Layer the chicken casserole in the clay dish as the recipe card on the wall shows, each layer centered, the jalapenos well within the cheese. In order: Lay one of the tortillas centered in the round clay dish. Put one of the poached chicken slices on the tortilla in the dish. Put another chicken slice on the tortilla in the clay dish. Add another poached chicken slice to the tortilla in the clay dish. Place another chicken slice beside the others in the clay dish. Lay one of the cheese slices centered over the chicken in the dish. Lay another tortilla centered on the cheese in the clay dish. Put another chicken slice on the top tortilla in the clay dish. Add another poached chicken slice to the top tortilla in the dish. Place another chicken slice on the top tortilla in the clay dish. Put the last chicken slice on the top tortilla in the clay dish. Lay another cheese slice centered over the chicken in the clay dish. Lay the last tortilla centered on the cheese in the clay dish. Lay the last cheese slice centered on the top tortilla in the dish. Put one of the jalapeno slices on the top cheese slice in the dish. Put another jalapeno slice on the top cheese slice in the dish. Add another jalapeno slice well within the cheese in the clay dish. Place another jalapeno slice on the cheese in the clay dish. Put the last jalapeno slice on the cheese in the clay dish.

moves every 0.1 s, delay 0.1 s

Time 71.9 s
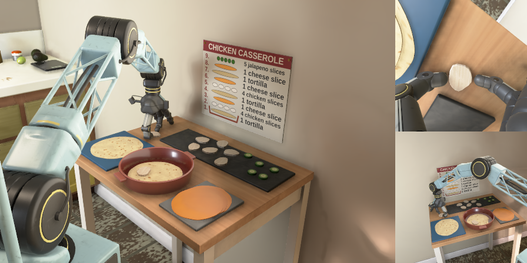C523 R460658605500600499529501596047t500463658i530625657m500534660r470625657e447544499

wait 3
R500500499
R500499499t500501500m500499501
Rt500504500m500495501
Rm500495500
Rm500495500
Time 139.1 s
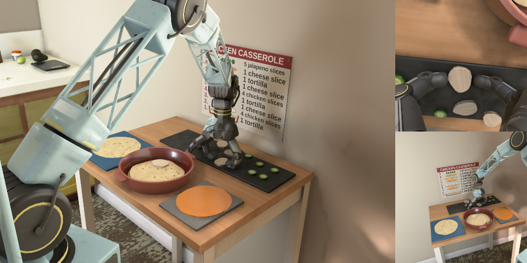C523 R525656541501600499424501566047t500464658i530624657m500534659r470625657e489515457

hold
Rm500501501
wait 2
R500500500m500501502
R500499500t500501500m500499501
Rt500504500m500495500
hold
Rm500495500
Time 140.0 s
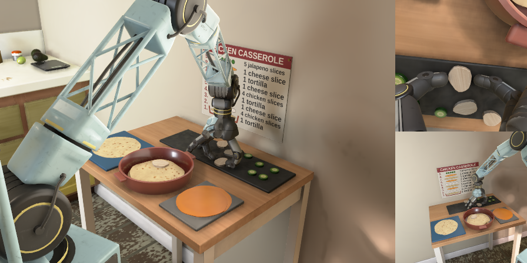C523 R525656541501600499425501566045t500465658i530624657m500533660r470625657e489515457

Rt500505500m500495500
Rt500505500m500495500
Rt500505500m500495500
Rt500504500m500494500
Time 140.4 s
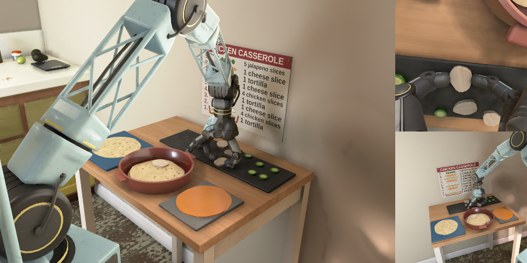C523 R525656541501600499424501566036t500469658i530624657m500528661r470625657e489515457

Rt500501499i500500501m500497498
Rt500502498i500498503m500495497r500497503
Ri500493506r500494505
Rt500503499i500493506r500493506
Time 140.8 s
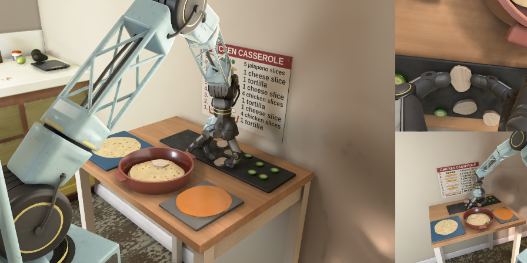C523 R525655541501600499424501566034t500469658i530625657m500527660r470624658e489515457

Ri500492506m500495499r500494505
Ri500492506r500494505
Ri500493505r500495504
Ri500493504
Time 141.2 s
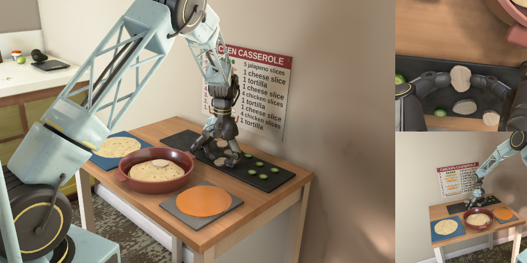C523 R525655541501600499424501565033t500469658i530614666m500526660r470619662e489515457

Ri500495503
R501501499
hold
R501500499r500498501
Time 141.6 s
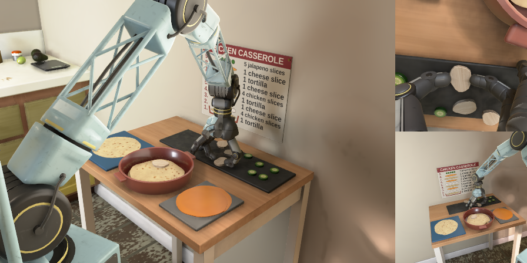C523 R525655541500600500424501565033t500469658i530610668m500526660r470617664e489515457

hold
Ri500499501
R501500499
hold
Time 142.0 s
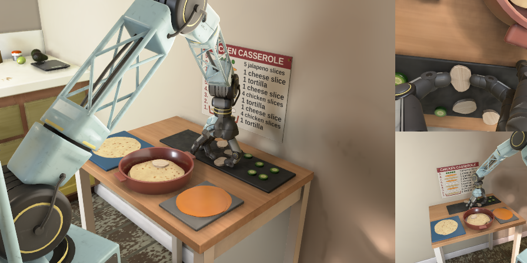C523 R525655541500600500424501565033t500470658i530609668m500525660r470615665e490515456

R500499499
R500498500r500501499
R500496500
R500494500
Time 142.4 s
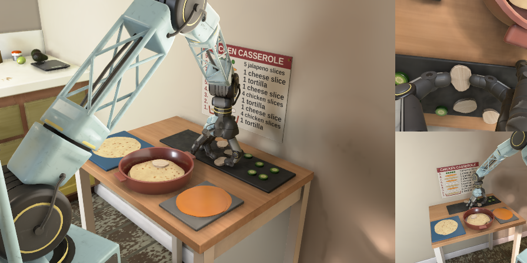C523 R525654541501600499424501565032t500470658i530609669m500525660r470613667e489514456

R499489500r500504497
R497482499i500501499
R491473497500498500500
R482468495501496501500
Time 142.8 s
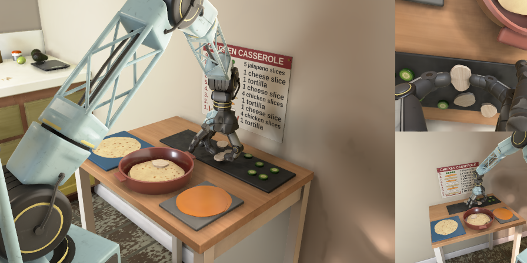C523 R524648541501600499424501565032t500470658i530609669m500525660r470612667e488512455

R468473491501493501500r500504497
R456482487501491501500
R449493485501490502500
R448500484500489502500
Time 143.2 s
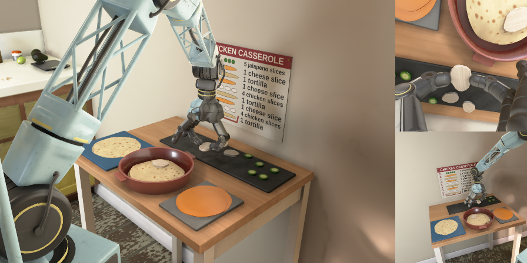C523 R508638536500600501417499556032t500470658i530610668m500525660r470615665e480502447

R448503485500489503500
R447503485501489503500
R447503484501489503500
R447503485500489503500
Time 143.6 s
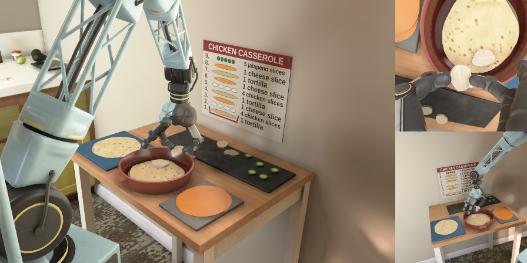C523 R485639530496600502409496541032t500470658i530610668m500525660r470616665e472495442

R450507486500489502500t500503499
R455512487500490502500
R467516490500493502500
R481519494500496502500
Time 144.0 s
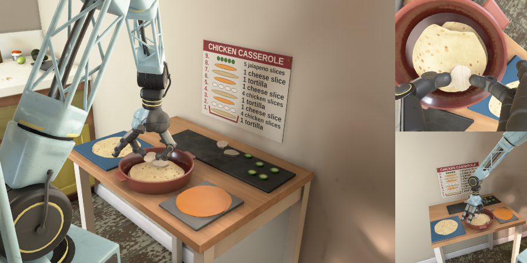C523 R464643524494600502404493527031t500470658i530610668m500525660r470616665e466492440

R492519497
R497517499i500501500
R498510500t500500499i500504497m500500499r500503498
Rt500497500i500510493m500505500r500505496
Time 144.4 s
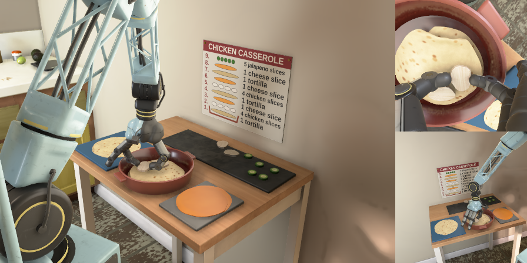C523 R460651523492600501403492524031t500470658i530611668m500525660r470616665e467495444

Rt500494500i500513490m500508500r500508493
hold
Ri500505495r500504496
Rm500502500r500504496
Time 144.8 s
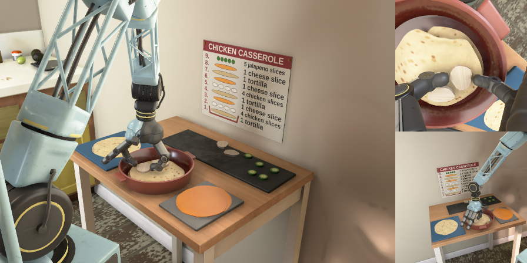C523 R460651523492600502403492525044t500465658i530623658m500532660r470622660e468495445

hold
hold
hold
R502492501500499500500t500499500m500501500
R505483502500497500500
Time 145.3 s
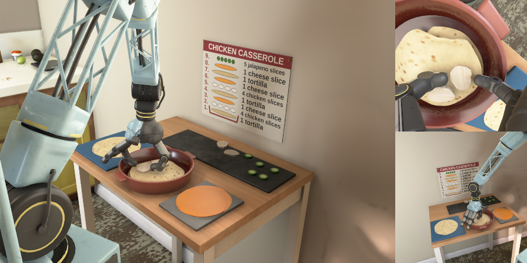C523 R460651523492600502403492525046t500464658i530624657m500533660r470621660e468495445

R518476508500491499500
R532477515500484499500
R544486521500478499500
R550496524500475498500
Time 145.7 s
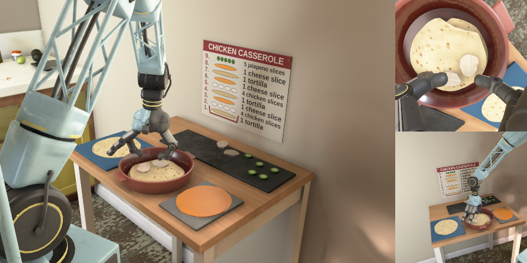C523 R468642526493600501401493511047t500464658i530624657m500534660r470621660e470494441

R552501526500474498500
R553502526501474498500
R553502525501475498500
R552502524501475498500
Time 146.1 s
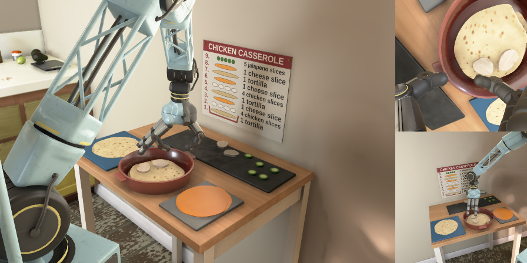C523 R491641537495600499404495472047t500464658i530624657m500534660r470621660e485503445

R552502525501474498500
R552502525502474498500
R552503525502474498500
R550505524502475498500
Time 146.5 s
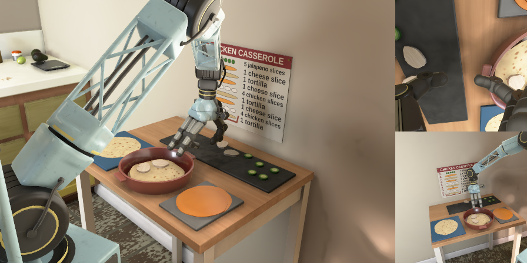C523 R514642548498600498422497437047t500464658i530624657m500534660r470621660e499516449

R544512521502478498500
R535518517502483498500
R521520511502489498500
R509518505
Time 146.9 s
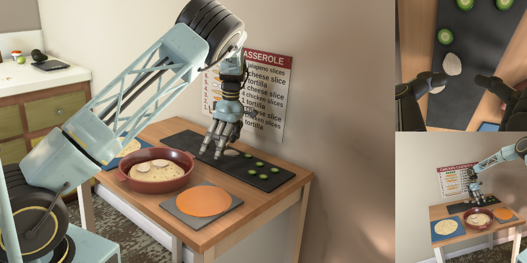C523 R533647557499600500448499415047t500464658i530624657m500534660r470621660e509531453

R502510501501499499500
hold
hold
hold
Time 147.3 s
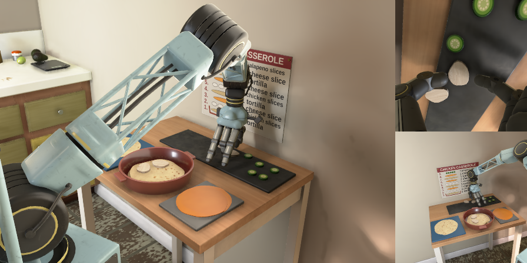C523 R536652558500600501452501412047t500463658i530624657m500534660r470621660e511535455

hold
R499500501
R498501502
R498503503
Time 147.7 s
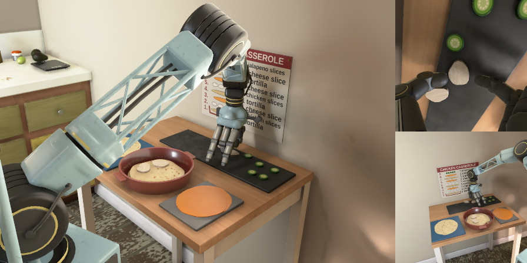C523 R536652558501600501451501413047t500463658i530624657m500534660r470621660e511534455

R498504504
R498504503
R498504502
R499505500
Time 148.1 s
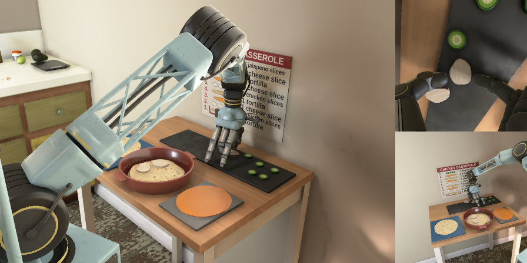C523 R535654560501600501451501413047t500463658i530624657m500534660r470621660e511536456

R500505500
R500505500
R500503500
R500502500
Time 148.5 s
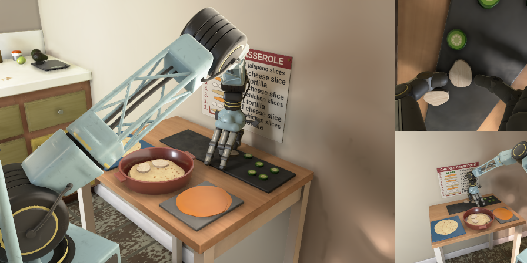C523 R535656560501600501451501413047t500463658i530624657m500534660r470621660e511537457

R500502500
R500503500
R500500500
hold
hold
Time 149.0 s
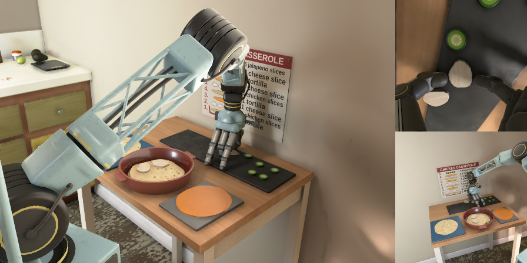C523 R535656560500600501451501413047t500463658i530624657m500534660r470621660e511537457

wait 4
R500499500t500501500m500499501r500503497
Rt500504500m500495500
Rm500495500
Rm500495500r500504496
Rt500504500m500495500
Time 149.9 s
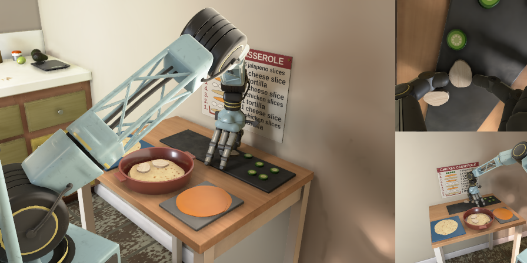C523 R535656560501600501451501413041t500466658i530624657m500530660r470620661e511537457

Rt500506500m500495500
Rm500495500
Rm500494500
Rt500500499m500499499
Rt500502499i500498502m500495498r500503497
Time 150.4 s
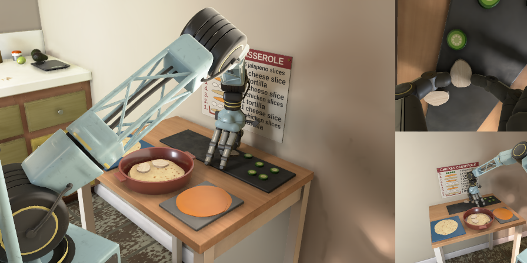C523 R535655560501600501451501413034t500470659i530624657m500527661r470620661e511537457

Ri500496504r500499500
Rt500503499i500494505r500498502
Ri500492506r500499501
Ri500492506r500500499
Ri500493505r500499500
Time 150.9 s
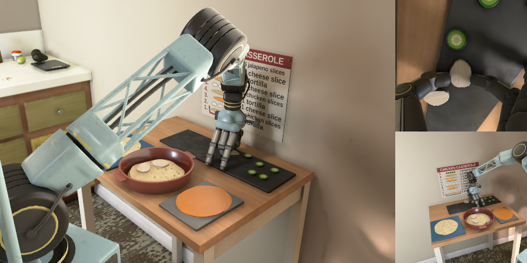C523 R535656560501600501451501413033t500470658i530619662m500526660r470616665e511537457

hold
Ri500493505r500494504
Rr500493504
R500500500
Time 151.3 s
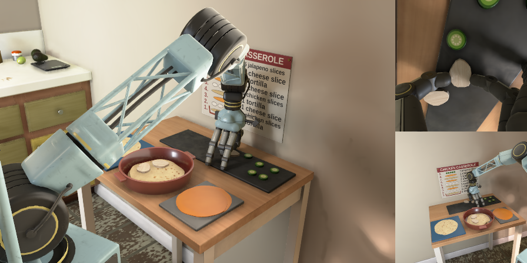C523 R535655560500600500451501413033t500470658i530616663m500526660r470612667e511537457

Rr500497502
R500500501i500494504
Ri500494504
Rr500499501
R500500500
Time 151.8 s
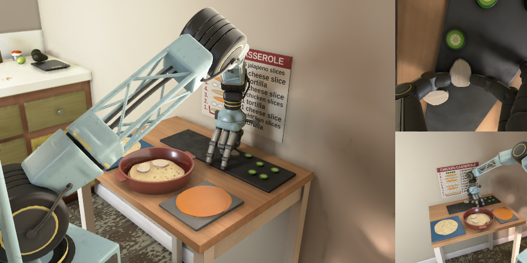C523 R535655560500600500451500413032t500470658i530614665m500526660r470610668e511537457

R500499500
R500498500
R500496500i500496503
R500494500
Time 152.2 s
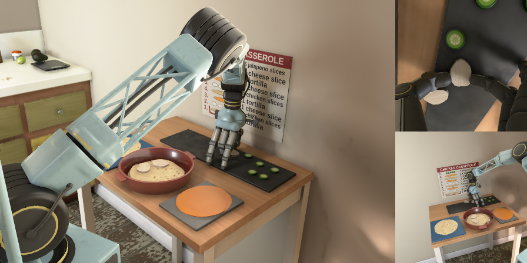C523 R534655560500600500451500413031t500470658i530612666m500525660r470609669e511536457

R499489499m500497499
R496482497t500502499
R486476490499499501500
R475474482498498501500m500497499
